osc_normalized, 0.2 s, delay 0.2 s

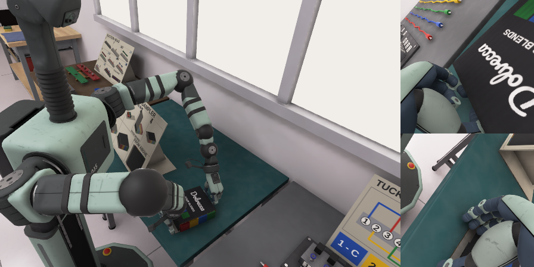R 339 -2 884, 17 -9 -98, -58 79 -17, 57, tips 13 4 105, 18 74 105, 3 74 105, -11 75 102. L 471 138 880, -13 -11 -98, -61 79 0, 10, tips 15 -24 90, 15 -55 91, 5 -37 62, -8 -34 56. Base. Camera 485 -536 1689, -8 81 -59, 99 14 6

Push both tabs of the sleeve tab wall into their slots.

[0.000, 0.000, 0.000, 0.000, 0.000, 0.000, -0.43, 0.000, 0.000, 0.000, 0.000, 0.000, 0.000, 0.000, 0.000, 0.000, 0.000, 0.000, 0.000, 0.000, 0.000, 0.000, 0.000, 0.000, 0.000, 0.77, 0.000, 0.000, 0.000, 0.000, 0.000, 0.000, 0.000, 0.000, 0.000, 0.000, 0.000, 0.000, 0.000, 0.000, 0.000]
